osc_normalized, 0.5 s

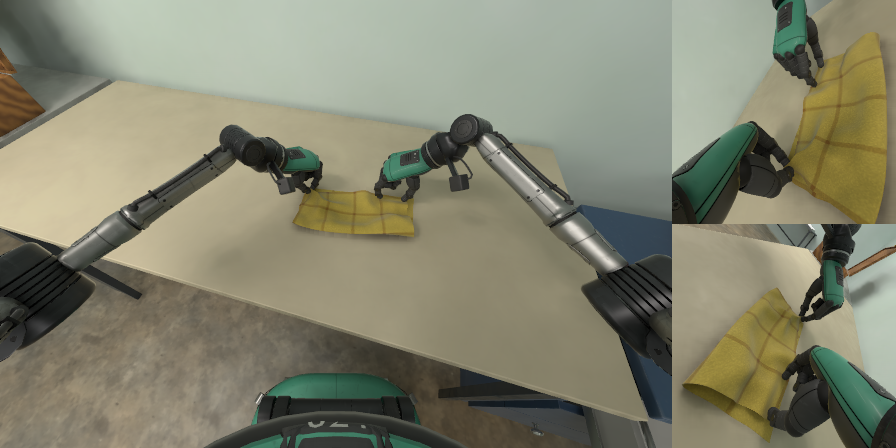R 563 -139 795, 10 -2 -99, 16 99 0, 27, tips 15 18 124, 15 77 125, 6 44 74, -10 40 66, -22 39 60. L 583 67 802, 13 -1 -99, -61 79 -9, 0, tips 16 -41 123, 17 -53 124, 7 -45 63, -10 -42 56, -22 -41 51. Base. Head 0 45. Camera 148 0 1253, 58 0 -81, 0 -100 0

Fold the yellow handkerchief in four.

[-0.007, -0.020, 0.002, 0.000, 0.000, 0.000, 0.72, 0.000, 0.117, -0.009, 0.011, -0.095, -0.013, 0.000, 0.000, -0.020, 0.000, -0.001, -0.022, -0.002, 0.001, -0.013, 0.000, 0.000, 0.000, 0.000, 0.000, 0.000, 1.00, 0.000, 0.000, 0.000, 0.000, 0.000, 0.000, 0.000, 0.000, 0.000, 0.000, 0.000, 0.000, 0.000, 0.000, 0.000, 0.000, 0.000, 0.000, 0.000, 0.000]
